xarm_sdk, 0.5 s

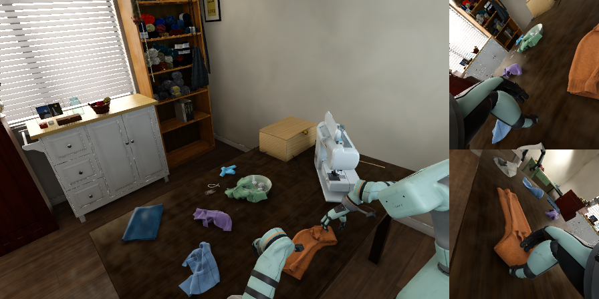R 505 -119 50, 0 0 -100, 57 82 0, 40, tips 12 13 105, 18 65 105, 4 65 105. L 517 243 122, 0 -1 -100, -99 15 0, 35, tips 13 -16 104, 18 -63 106, 3 -63 105. Base. Camera 84 600 845, 77 -44 -47, -54 -84 -8
right.set_servo_cartesian([505.0, -118.5, 49.9, 180.0, -0.2, 145.4])
right.set_gripper_position(422)
right.move_thumb(12.4, 12.9, 104.6)
right.move_index(18.0, 65.5, 105.0)
right.move_middle(3.6, 65.4, 105.3)
left.set_servo_cartesian([516.6, 243.2, 122.2, 179.8, -0.4, -98.9])
left.set_gripper_position(370)
left.move_thumb(12.7, -15.6, 104.3)
left.move_index(17.8, -63.2, 105.7)
left.move_middle(3.3, -63.3, 105.2)
base.move(0.0, 0.0, 0.0)

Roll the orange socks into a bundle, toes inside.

right.set_servo_cartesian([504.3, -118.4, 29.9, 179.9, -0.3, 145.4])
right.set_gripper_position(426)
right.move_thumb(12.5, 12.6, 104.6)
right.move_index(18.0, 65.5, 104.9)
right.move_middle(3.6, 66.0, 105.2)
left.set_servo_cartesian([519.8, 260.8, 121.8, 180.0, -0.3, -104.8])
left.move_thumb(12.6, -15.7, 104.3)
left.move_index(17.9, -63.8, 105.1)
left.move_middle(3.3, -63.8, 105.1)
base.move(0.2, 0.0, 0.0)
